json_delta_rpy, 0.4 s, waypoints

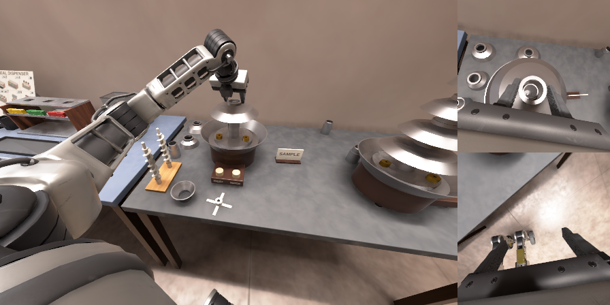R 387 -309 253, 0 0 -100, 0 -100 0, 110. L 609 323 277, 62 15 -77, 23 -97 0, 55. Base. Head 31 38. Camera 114 45 466, 67 41 -61, 52 -85 0

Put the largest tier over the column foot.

{"right": {"position": {"x": -0.2, "y": -0.1, "z": 0.1}}, "left": {"position": {"x": -0.8, "y": 0.0, "z": -32.7}, "rotation": {"roll": 0.4, "pitch": 0.3, "yaw": 0.1}, "grip": 0.41}, "base": {"forward": 0.2, "left": 0.0, "turn_left": 0.0}}
